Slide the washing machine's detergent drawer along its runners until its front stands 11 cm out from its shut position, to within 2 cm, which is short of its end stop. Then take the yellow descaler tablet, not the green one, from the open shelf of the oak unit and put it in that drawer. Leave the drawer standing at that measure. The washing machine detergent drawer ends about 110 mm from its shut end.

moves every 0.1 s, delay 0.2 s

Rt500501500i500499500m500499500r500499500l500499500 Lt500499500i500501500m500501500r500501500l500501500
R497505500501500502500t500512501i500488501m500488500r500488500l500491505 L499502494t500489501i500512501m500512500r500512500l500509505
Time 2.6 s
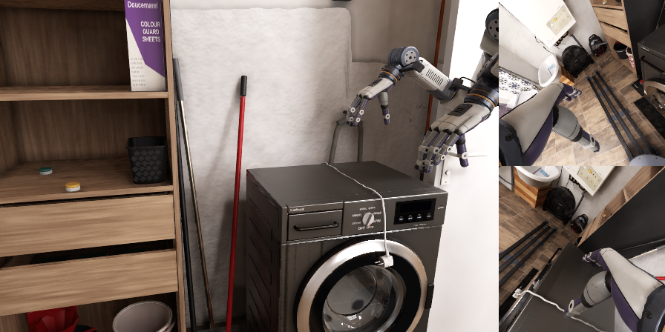C515 R593542542500600500404500474096t515488623i521606624m504606625r487607622l472604602e686531567 L607553452500600500597500526096t515512623i521394624m504394625r487393622l472396602e619485379

R493512499502501505500t500511501i500487501l500492504 L499504485501499499500i500513501
R488521498503502509500t500514501i500487501m500488500r500489500 L497508472501498498500t500485501i500513500m500512500r500512500
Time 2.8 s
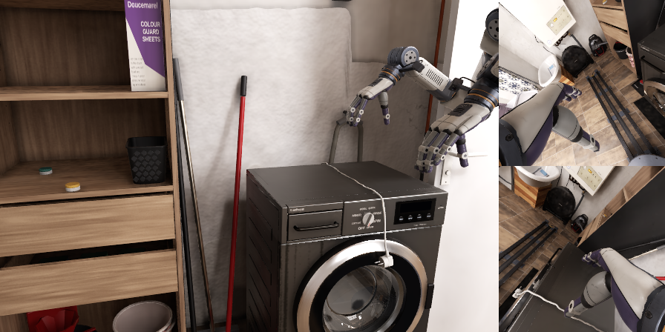C515 R593542543500600500404500474096t515489623i521604625m504606625r487606622l472603603e686531567 L607553452500600500597500526096t515511623i521396625m504395625r487394622l472397603e619485379

R484528497505502512500t500513500i500488500m500488500r500488500l501489503 L496512461501497497500t500487500i500511500m500512500r500512500l501510503e514498462
R480535498506503514500t500512500i500489500m500488500r500488500l500487502 L495514453501497497500t500494500i500503500m500502500r500507500l501506502e519497455
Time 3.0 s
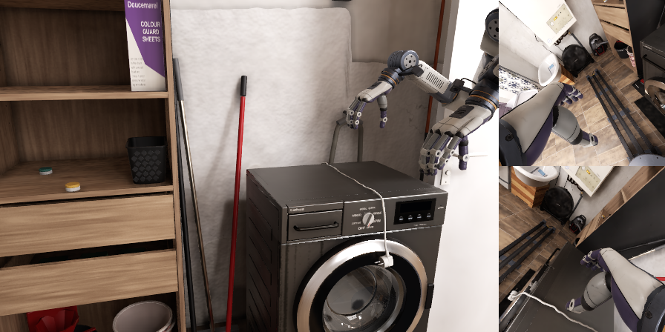C515 R591545543496600502403496475081t515499624i521593625m504595625r487596622l472596607e687532566 L606554449501600501596499527081t515502624i521407625m504405625r488404622l472404606e620486376

R478537498506503515500t500512500i500490500m500488500r500488500l500487501 L495514450502497497500t500483499i500509500m500505499r500506500l500506501e523495453
R478538498506503516500t500511500i500489500m500488500r500488500 L495515450502497497500t500495500i500503500m500502500e526495454
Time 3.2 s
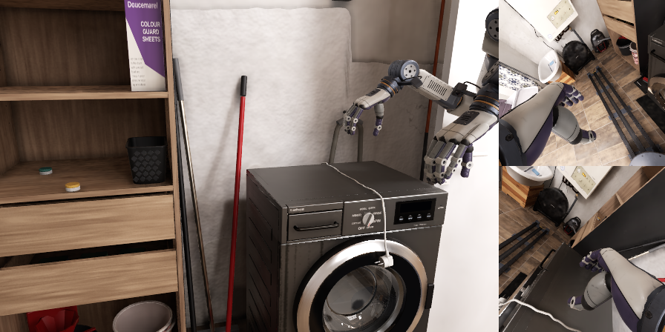C515 R588549542489599504403491476070t515504625i521588626m504591625r488591622l473591608e690535561 L606556443502600501596497528070t515495625i521412625m504409625r488409622l472407608e623486369

R478539499506503517500t500499500i500499500m500499500r500494500 L494515449502496497500t501483499i500510500m500507500l499499499e529495456
R479537498506503516500t501509499i500495499m500498499r500494500l500497500 L495515452502496496500t500506500i500498500m500503500l499497499e529496462
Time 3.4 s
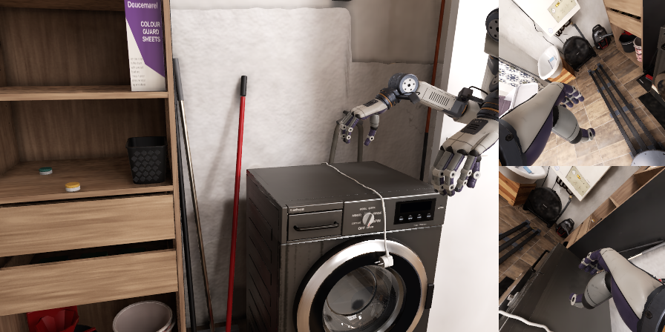C515 R582558542477597509405480477052t515513625i521580626m504581625r488581622l473580610e693539555 L605559430505600503595494531058t515487624i521416625m504412625r488414622l473415610e627485360

R480536498506503515500t500503500i500496500m500495500r500496500l500496500 L496514454501497497500m500501500e528496467
R483530498506503512500i500495500m500495500r500497500 L496511462501498497500e524497474
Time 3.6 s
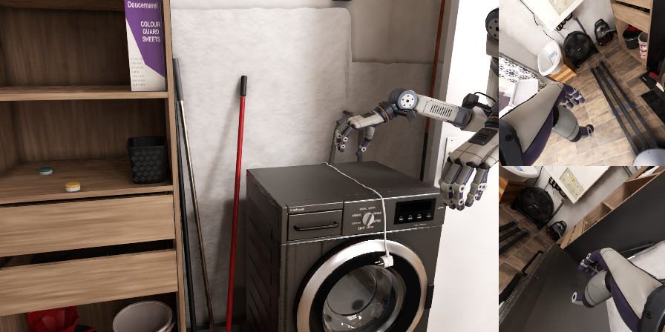C515 R577566542467593514407470478048t515515625i521577626m504578625r488576622l473578609e696542548 L604562420507600504594492533048t516481624i521420625m504416625r488415622l473416611e633484351

R487523499504502509500t499501500m500496500e499506489 L497508473501498498500e517497482
R492513500502501506500t500511498i500494499m500498499e499501500 L498504484
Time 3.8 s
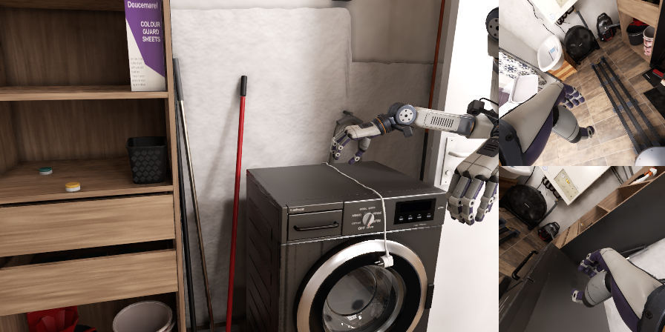C515 R573573542458589518410462479039t515520624i521574625m504575625r488573622l473575609e696545541 L603565411509599505593489535057t515488624i521416625m504416625r488415622l473417611e639483344

R497506501501500503500t502523495i500489498m500495499e500498503
Rt501504499i500498499m500498500
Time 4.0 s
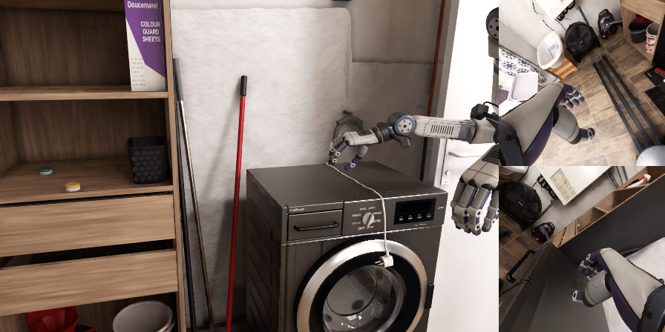C515 R571577541454586521412458479037t515520624i521572626m504573625r488573622l473575609e696546538 L603566406511599506592488536060t515490624i521416625m504416625r488415622l473417611e642482340

Rt500491502i500505501m500501501
Rt499486503m500502501 L500501500
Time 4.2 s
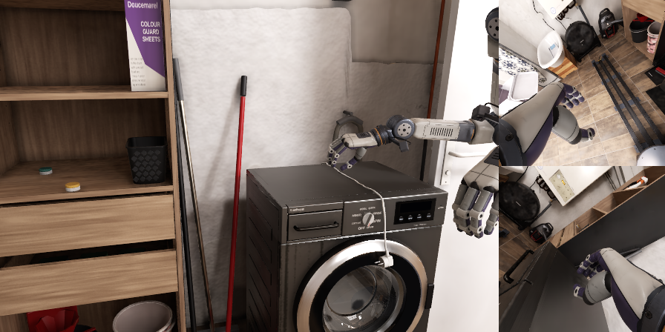C515 R570577542453585521412457479018t516534622i521565624m504571624r488573622l473575609e696546538 L602566406511599506592488536060t515490624i521416625m504416625r488415622l473417611e644482338

hold
hold
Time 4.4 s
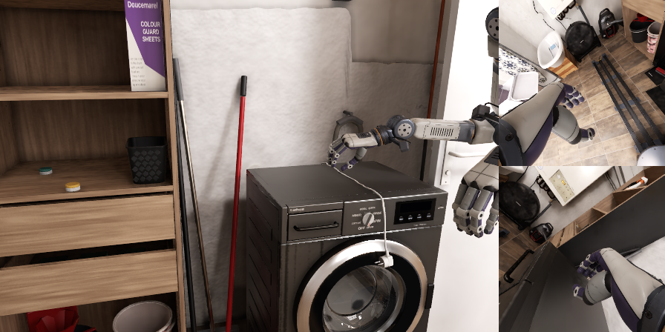C515 R570577542453585521412457479030t516526624i521570625m504572625r488573622l473575609e696546538 L602566406511599506592488536060t515490624i521416625m504416625r488415622l473417611e644482339

B501500499
B504500495
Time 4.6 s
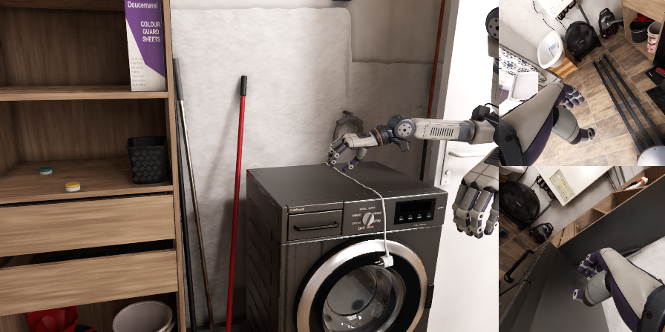C515 R570577541453585521412457479035t515522624i521572626m504572625r488573622l473575609e696546538 L602567406511599506592488536060t515490624i521416625m504416625r488415622l473417611e643482339

B508500490
B513500485
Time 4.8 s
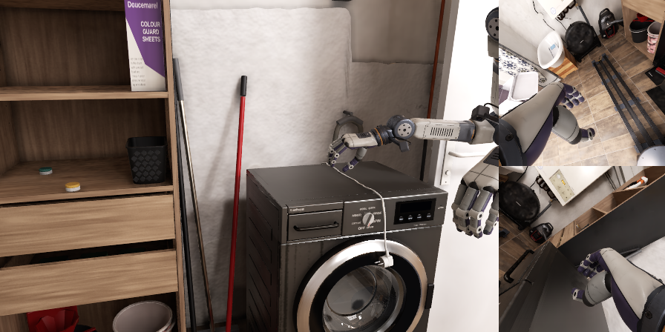C515 R570577542453585521412457479035t515522624i521572626m504572625r488573622l473575609e696546538 L602567406511599506592488536060t515490624i521416625m504416625r488415622l473417611e643482339

B517500480
B522500475
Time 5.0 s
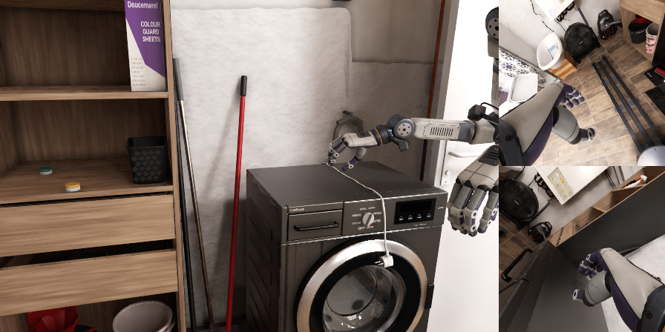C515 R570577543453585522412457480035t515521624i521572626m504572625r488573622l473575609e696546538 L600566407511599506593488534060t515490624i521416625m504416625r488415622l473417611e640482339

R499501500 B526501470
B530502466
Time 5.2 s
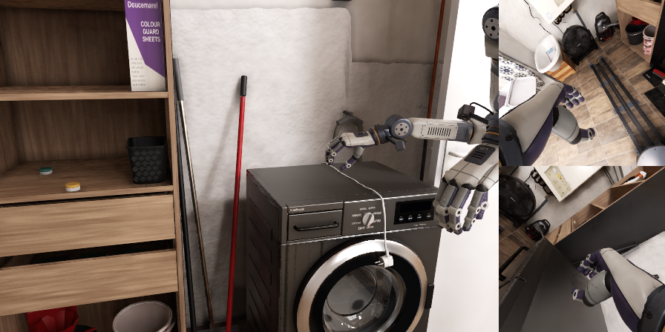C515 R569577546454585524412457483035t515521624i521572626m504572625r488573622l473575609e695546537 L594567409511599506594488531060t515490624i521416625m504416625r488415622l473417611e634482340

B535503461
B540504457
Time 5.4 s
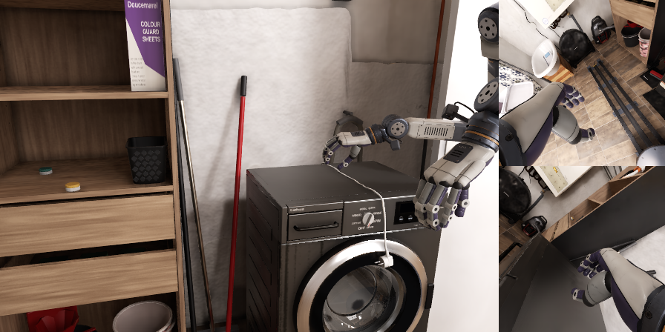C515 R568577551455585526411457487035t515521624i521572626m504572625r488573622l473575609e693546536 L587567413511599505595488527060t515490624i521416625m504416625r488415622l473417611e624482341

R498501500 B544506453
B548508450
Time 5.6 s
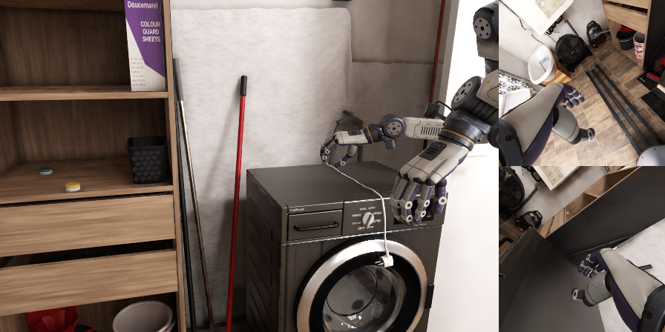C515 R566577556456585528410456492035t515521624i521572626m504572625r488573622l473575609e690546534 L577566417511599505597488521060t515490624i521416625m504416625r488415622l473417611e611482343

L499500500 B552510446
B555513443
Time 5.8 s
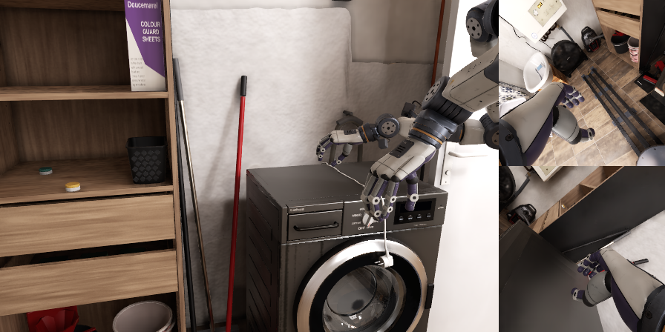C515 R564577561458585531410457499035t515521624i521572626m504572625r488573622l473575609e687546531 L565567422512599504598488515060t515490624i521416625m504416625r488415622l473417611e594482346

B559517439
B561521437
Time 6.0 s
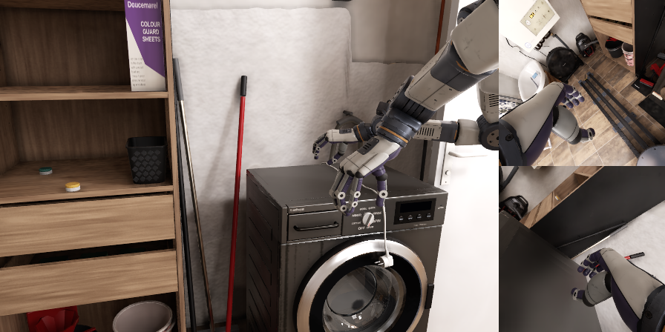C515 R562577567461585534410457506035t515521624i521572626m504572625r488573622l473575609e682546527 L552567428512599503599488507060t515490624i521416625m504416625r488415622l473417611e576482350

B564524435
B565528434
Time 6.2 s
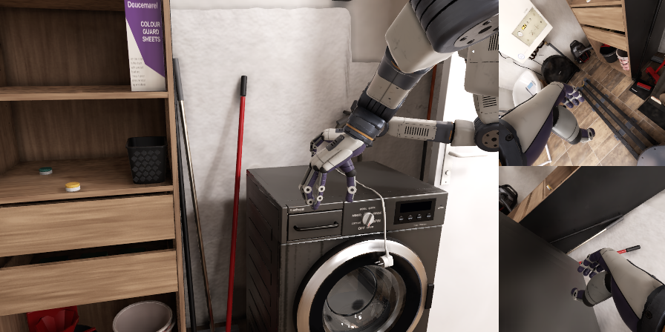C515 R560577572464585538411457514035t515521624i521572626m504572625r488573622l473575609e677546522 L538566435512599502599488498060t515490624i521416625m504416625r488415622l473417611e555482355

B565533432
B566537429
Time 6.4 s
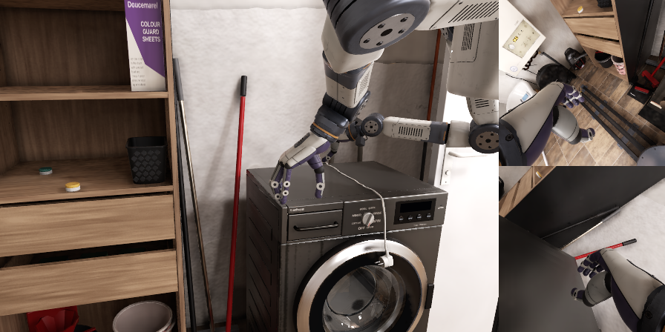C515 R558577576468585541413457522035t515521624i521572626m504572625r488573622l473575609e670546516 L523567442512599500599488488060t515490624i521416625m504416625r488415622l473417611e533482362

B564540429
B564545428
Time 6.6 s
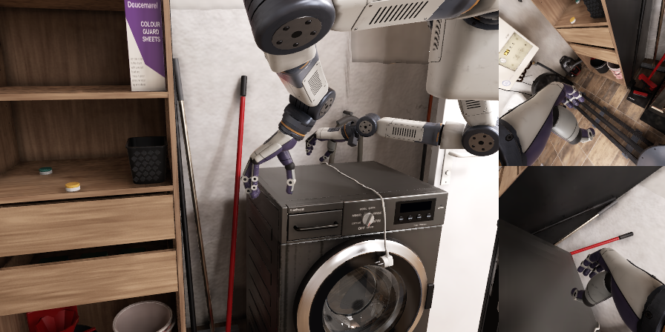C515 R557577580472586544415457531035t515521624i521572626m504572625r488573622l473575609e662546509 L508567449512599499597488478060t515490624i521416625m504416625r488415622l473417611e510482369

B561548428
B558550429
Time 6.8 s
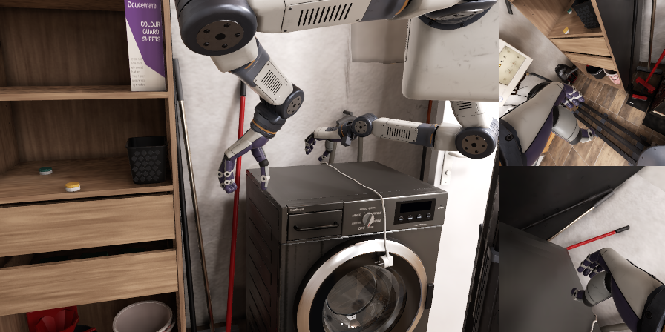C515 R557577581477585547419457540035t515521624i521572626m504572625r488573622l473575609e654546501 L494566457512599498594488468060t515490624i521416625m504416625r488415622l473417611e488482377

B555553429
B550555430
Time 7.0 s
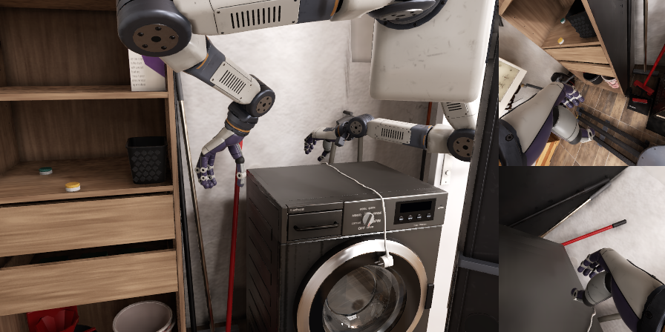C515 R557577582482585549424457548035t515521624i521572626m504572625r488573622l473575609e644546491 L481567464512599497590488459060t515490624i521416625m504416625r488415622l473417611e467482386

B546556430
B542555432
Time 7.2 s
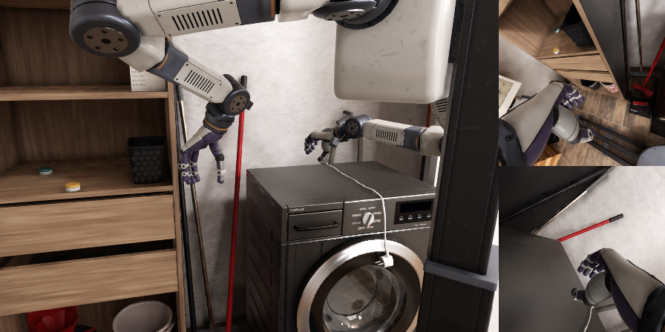C515 R557577580487586550429457556035t515521624i521572626m504572625r488573622l473575609e635546482 L470567471512599495585488449060t515490624i521416625m504416625r488415622l473417611e447482395

B537554435
B532553438
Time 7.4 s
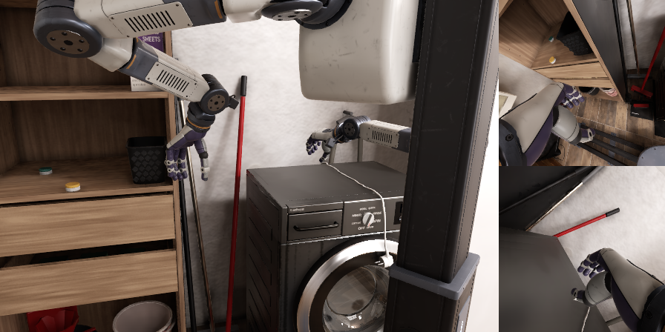C515 R558577578491585551434457561035t515521624i521572626m504572625r488573622l473575609e625546472 L463567476511599494581488443060t515490624i521416625m504416625r488415622l473417611e430482405

B529552439
B524550442
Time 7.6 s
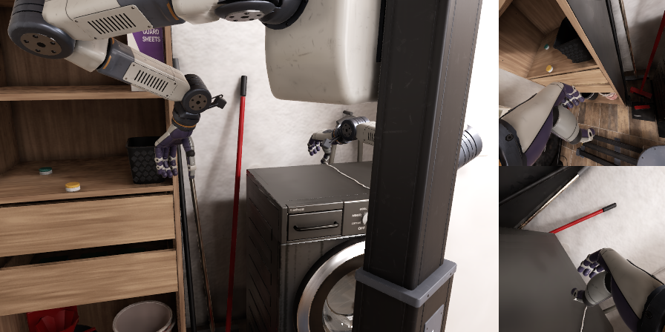C515 R559577573498585552441457568035t515521624i521572626m504572625r488573622l473575609e616546462 L452567483511599493574487434060t515490624i521416625m504416625r488415622l473417611e415482414

B520547446
B517543450
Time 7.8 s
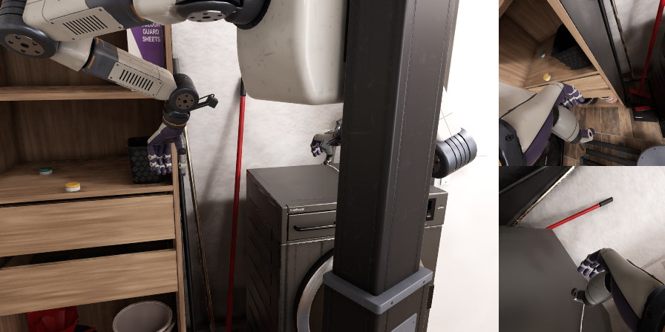C515 R561577568502585552448457573035t515521624i521572626m504572625r488573622l473575609e607546453 L447567488510599492568488427060t515490624i521416625m504416625r488415622l473417611e403482423

B514540453
B510536457
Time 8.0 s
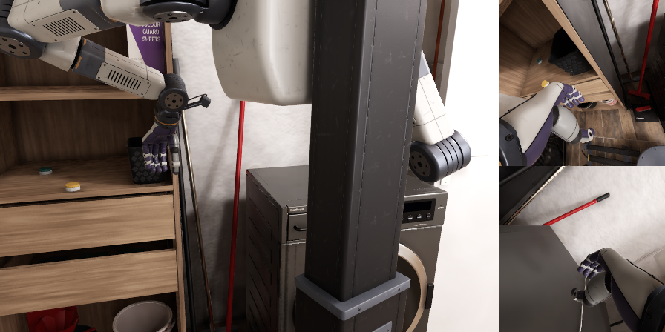C515 R562577563506585552453457577035t515521624i521572626m504572625r488573622l473575609e599546444 L442567492509599492562488422060t515490624i521416625m504416625r488415622l473417611e393482431

B508532461
B507528465
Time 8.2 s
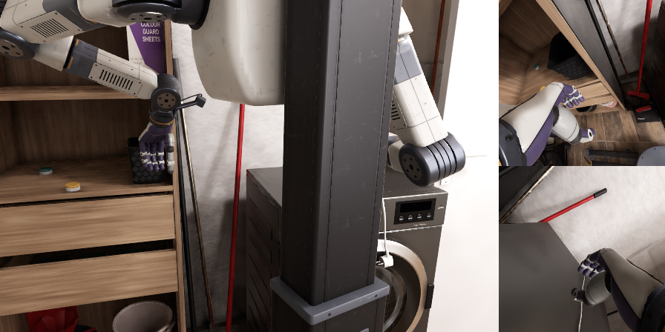C515 R564577558510585551459457580035t515521624i521572626m504572625r488573622l473575609e592546437 L440567495509599491557488419060t515490624i521416625m504416625r488415622l473417611e386482438

B505524470
B503520476
